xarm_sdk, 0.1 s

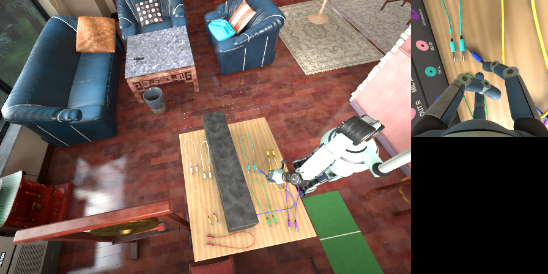R 539 62 50, 35 -49 -80, -47 65 -60, 23, tips 0 28 102, 13 8 147, -13 7 147. Base. Camera 918 402 1254, -2 -51 -86, -98 20 -9
arm.set_servo_cartesian([539.4, 62.2, 49.7, -143.0, -0.3, -144.3])
arm.set_gripper_position(136)
arm.move_thumb(0.0, 28.3, 102.3)
arm.move_index(13.0, 7.5, 146.8)
arm.move_middle(-12.8, 7.3, 146.5)
base.move(0.0, 0.0, 0.0)

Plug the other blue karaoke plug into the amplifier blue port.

arm.set_servo_cartesian([544.7, 54.8, 44.6, -143.7, -0.3, -143.8])
arm.set_gripper_position(135)
arm.move_thumb(0.0, 28.1, 102.0)
arm.move_index(12.9, 7.5, 146.3)
arm.move_middle(-13.0, 7.3, 146.6)
base.move(0.1, 0.0, 0.0)
